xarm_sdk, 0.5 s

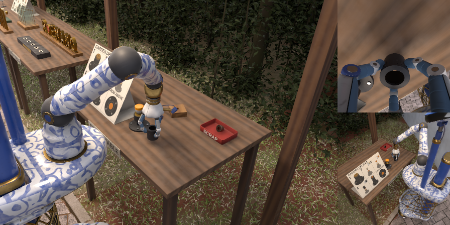R 431 -58 62, 0 1 -100, -96 -27 0, 45, tips 0 -28 146, 27 16 146, -27 16 146. Base. Camera -229 -918 838, 56 64 -53, 76 -64 3
arm.set_servo_cartesian([431.1, -58.2, 62.3, -179.9, 0.8, -74.6])
arm.set_gripper_position(268)
arm.move_thumb(0.0, -28.3, 145.9)
arm.move_index(27.4, 15.6, 145.9)
arm.move_middle(-27.2, 15.6, 146.4)
base.move(0.0, 0.0, 0.0)

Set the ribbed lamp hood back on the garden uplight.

arm.set_servo_cartesian([443.7, 2.0, 154.7, -180.0, 0.6, -66.9])
arm.set_gripper_position(178)
arm.move_thumb(0.0, -8.0, 137.7)
arm.move_index(0.5, 0.5, 132.8)
arm.move_middle(0.8, 0.7, 132.4)
base.move(-0.1, 0.1, 0.0)
